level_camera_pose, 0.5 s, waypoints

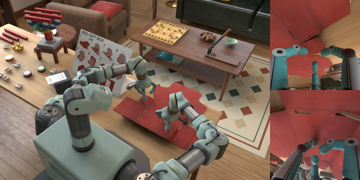R 166 1048 904, -14 95 27, -89 0 -45, 10, tips 0 1 146, 17 9 108, -16 9 108. L 68 1022 1092, 20 98 5, -80 14 59, 41, tips 0 25 130, 26 -15 133, -26 -15 133. Base. Camera 1806, 0 67 74, 100 0 0
R541762476486595527411500455010t500500500i500500500m500500500 L517755523520598505420514559041t500500500i500500500m500500500 B500500500

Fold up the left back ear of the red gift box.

R541765475486596526411499455020t500483508i499500500 L519764524528596499423523559045t500505503m499500500
